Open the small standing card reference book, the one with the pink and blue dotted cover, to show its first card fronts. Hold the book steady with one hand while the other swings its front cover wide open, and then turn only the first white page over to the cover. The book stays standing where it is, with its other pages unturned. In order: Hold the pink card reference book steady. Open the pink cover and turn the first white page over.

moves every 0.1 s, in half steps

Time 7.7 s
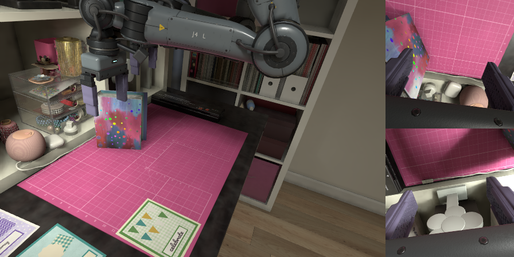C530 R465565457500600500459500409094e548527490 L455568386500600500459500409094e543518368

hold
B496499500
B486496500
B473492500
B460488500
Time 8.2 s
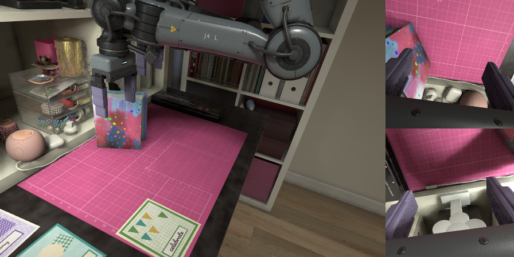C530 R473565456500600500459500409094e554527489 L463567385500600500459500409094e549518367

B451486500
B445484500
B443483500
B444484500
B448485500
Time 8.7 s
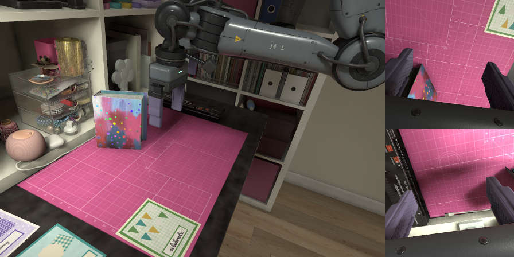C530 R505565452500600500459500409094e585527485 L495568380500600500459500409094e580518363

B456487500
B467491500
B480495500
hold
hold
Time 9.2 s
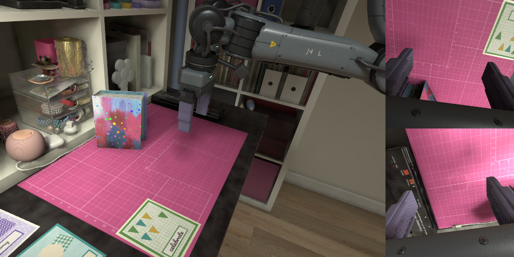C530 R518565450500600500459500409094e601527482 L508568378500600500459500409094e596518360

hold
hold
hold
hold
R492512491501496506460 L494500505500500500460
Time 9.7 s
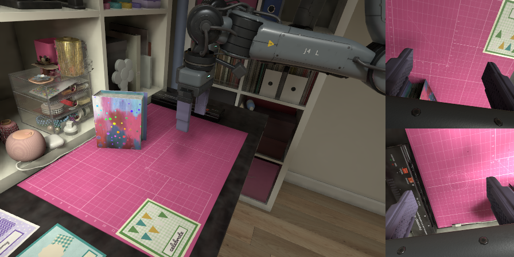C530 R517565450499600500459500409094e600527482 L508568379500600500459500409094e596518360

R481524482500494513460 L489498511500498503460
R471534475500492520460 L482496516502498504460
R466542469502488524500 L477496520502498504460
R463546466501486528460 L473496525502496504466
R460546464501486531460 L470496525502496504500
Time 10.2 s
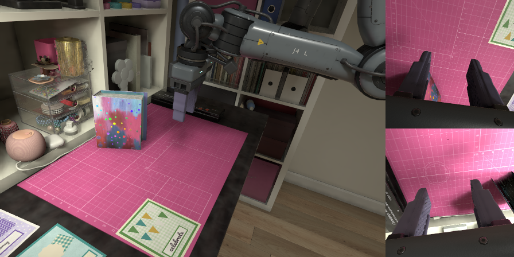C530 R508576442478598500470493405048e598526488 L502567384496600501462500408044e591520360

R463544466503484532469 L470496525502496504500
R462538468501484534500 L469494527502496504500
R465536470501486534500 L471494528502498504500
R468532473503486532500 L470496525502498504500
R468528475503486532500 L470496525502496504500
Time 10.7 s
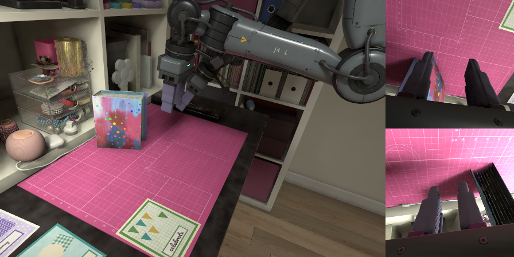C530 R499586433450586498486490401024e587523500 L493565391493600503464500407044e582523360

R467524477504486534500 L469496527502496504500
R469520478504486534500 L469496527502498504500
R469516481504486534500 L470494525502498504500
R469512484504488534500 L470494525502498504500
R471510485505488532500 L469496524500498503500
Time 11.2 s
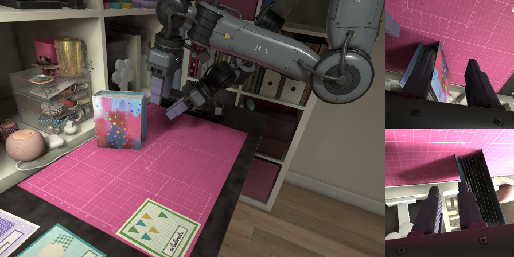C530 R490591428425566494502492400024e577519499 L485564398489599504467500406044e573525361

R473506486504488531500e478494476 L469496524500498503500
R473502489504488531500 L470496525502498504500
R475500493505488529500 L474498523
R481500492504490524500 L478498518502498501500
R485498493502494520500 L483498512
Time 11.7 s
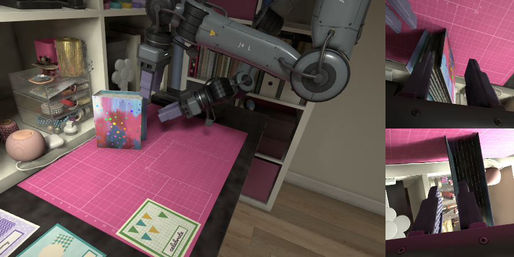C530 R483591426412545488513499401024e573519492 L478563404487599504469500405044e565526364

R490498497502496514500 L487500510500498500500
R494498498501496508500 L494502505
hold
R500500500500500500500
hold
R498500499500500500492
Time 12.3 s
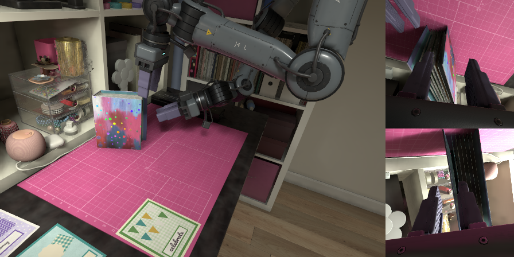C530 R482591425410541486515500401024e573519489 L476564405487599504469500405044e563527365

R485498496 L497506500
R472498494 L497512500
R465496493500502497500 L497514498
R468498493 L497514498
R474500495500500500500 L496514499
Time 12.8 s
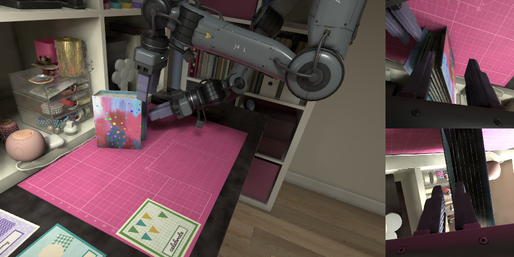C530 R475591424410541487514500401016e570517485 L476567405487599504469500405044e564527366

R481500498 L497514498502500501500
R491500498 L498512499
R498500499500500500484 L498512499
L498510499
L498506499
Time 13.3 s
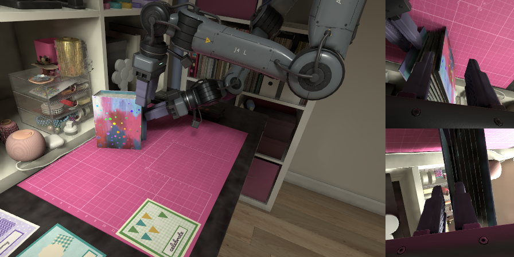C530 R472591423410541487514500401016e569517483 L475570404487599505469500405044e565527367

hold
hold
hold
hold
hold
hold
